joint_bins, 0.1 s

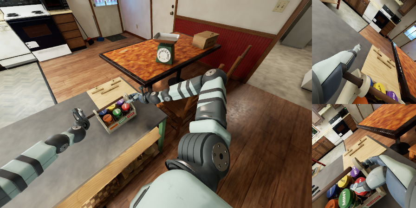R joints 128 74 19 111 -9 16 13, 558 -325 133, 60 75 -28, 66 -65 -38, 60, tips 13 3 105, 20 75 105, 5 77 105, -8 34 55. L joints 91 8 67 78 12 31 36, 641 -134 144, 33 -91 -23, -82 -40 40, 23, tips 47 -87 63, 22 -118 85, 3 -129 85, -15 -122 82. Torso joints 667. Base. Head -50 48. Camera 106 -64 639, 43 -51 -75, -77 -64 0

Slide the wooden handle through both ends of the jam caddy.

128 128 128 127 128 127 128 141 128 128 128 128 128 128 128 128 128 128 128 128 128 126 128 126 129 128 128 75 128 128 128 128 128 128 128 128 128 128 128 128 128 128 128 128 128 128
